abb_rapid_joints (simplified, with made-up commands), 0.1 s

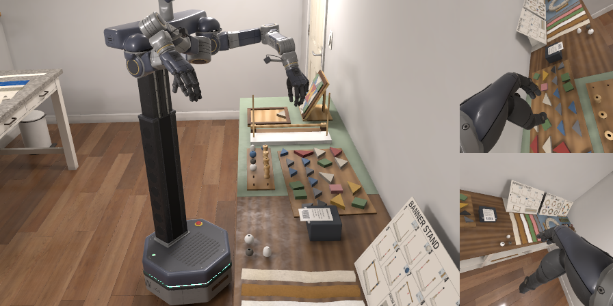R joints -8 107 63 74 -65 -100 -55, 546 -406 537, 3 0 -100, 100 -9 3, 96, tips 15 -12 123, 21 106 124, 4 106 125, -13 107 122, -28 104 102. L joints 45 94 -88 83 86 -56 13, 599 166 341, 0 0 -100, -88 47 0, 37, tips 15 -21 125, 23 -72 125, 6 -73 125, -10 -40 66, -21 -39 60. Torso joints 757. Base. Camera 1543 -1344 1009, -59 67 -46, 77 64 -4
T_ROB_R: MoveAbsJ [-7.9,107.2,63.5,74.5,-64.7,-100.5,-55.4], v10, fine, tool0;
T_ROB_R: g_MoveTo 96.0;
T_ROB_R: Set_thumb [15.0,-12.1,123.1];
T_ROB_R: Set_index [21.1,105.7,124.2];
T_ROB_R: Set_middle [4.0,106.3,125.3];
T_ROB_R: Set_ring [-12.5,106.7,121.6];
T_ROB_R: Set_little [-28.1,104.4,102.2];
T_ROB_L: MoveAbsJ [44.6,94.4,-88.4,82.9,86.4,-55.7,12.8], v10, fine, tool0;
T_ROB_L: g_MoveTo 37.0;
T_ROB_L: Set_thumb [15.0,-20.7,124.6];
T_ROB_L: Set_index [23.3,-72.4,125.4];
T_ROB_L: Set_middle [6.5,-73.0,125.2];
T_ROB_L: Set_ring [-10.0,-40.4,65.9];
T_ROB_L: Set_little [-21.1,-38.8,59.5];
Set_torso [757.3];
Set_base [0.0,0.0,0.0];

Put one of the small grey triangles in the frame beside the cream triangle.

T_ROB_R: MoveAbsJ [-8.0,107.3,63.4,74.7,-64.7,-100.6,-55.5], v300, fine, tool0;
T_ROB_R: Set_thumb [14.9,-12.0,123.1];
T_ROB_L: MoveAbsJ [44.8,94.4,-88.3,83.1,86.4,-55.7,12.8], v300, fine, tool0;
T_ROB_L: Set_thumb [15.1,-20.6,124.6];
T_ROB_L: Set_index [23.3,-73.0,125.6];
T_ROB_L: Set_middle [6.2,-73.5,125.2];
T_ROB_L: Set_ring [-10.0,-40.5,66.4];
T_ROB_L: Set_little [-20.8,-38.8,59.4];
Set_base [38.1,-48.7,1.8];
